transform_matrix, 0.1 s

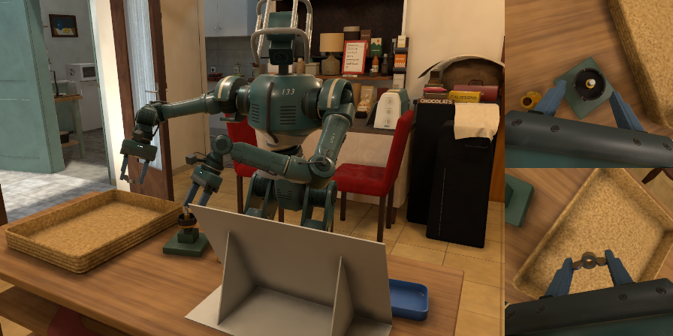R 517 -319 180, 47 2 -88, 66 -67 34, 51. L 533 -65 129, 43 -27 -86, -53 -85 0, 72. Base. Camera 1474 671 598, -84 -47 -28, -48 87 -2
right matrix: 0.582 0.664 0.469 0.517 0.746 -0.666 0.018 -0.319 0.324 0.339 -0.883 0.180; gripper: 0.051
left matrix: 0.729 -0.530 0.433 0.533 -0.454 -0.848 -0.273 -0.065 0.512 0.003 -0.859 0.129; gripper: 0.072
base: 0.000 0.000 0.000

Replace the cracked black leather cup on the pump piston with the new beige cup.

right matrix: 0.582 0.664 0.469 0.517 0.746 -0.666 0.019 -0.319 0.325 0.339 -0.883 0.180; gripper: 0.041
left matrix: 0.728 -0.530 0.434 0.543 -0.453 -0.848 -0.275 -0.071 0.514 0.004 -0.858 0.110
